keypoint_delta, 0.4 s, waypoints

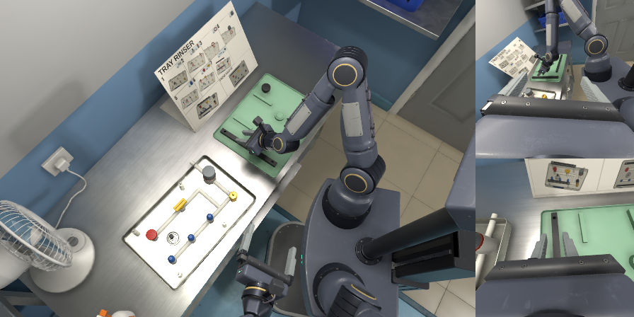R 44 1149 583, -60 67 43, 58 0 82, 31. L 101 840 145, 28 33 90, 86 34 -39, 110. Camera 1217, 2 92 40, 100 -2 0

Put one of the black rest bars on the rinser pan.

R486533511499500500499500500 L500500501499500499499500499
